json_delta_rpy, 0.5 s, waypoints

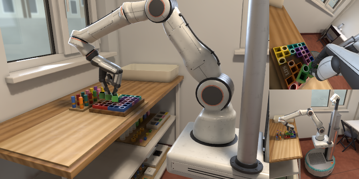R 559 -77 106, 2 5 -100, -85 -53 -4, 0, tips 21 54 176, 23 77 178, 9 64 89, -14 61 80, -31 59 72. Base. Camera -63 840 426, 46 -85 -27, -89 -46 -5

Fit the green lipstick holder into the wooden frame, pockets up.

{"arm": {"position": {"x": 7.9, "y": -43.3, "z": 4.2}, "rotation": {"roll": 1.2, "pitch": 1.2, "yaw": -20.4}, "thumb": {"thumb_x": 1.1, "thumb_y": 11.6, "thumb_z": -3.5}, "index": {"index_x": 2.0, "index_y": -12.0, "index_z": -5.0}, "middle": {"middle_x": 0.0, "middle_y": -0.1, "middle_z": -0.3}, "ring": {"ring_x": -0.2, "ring_y": 0.4, "ring_z": -0.2}, "little": {"little_x": 0.5, "little_y": 0.0, "little_z": 0.0}}, "base": {"forward": -0.1, "left": 0.1, "turn_left": 0.0}}
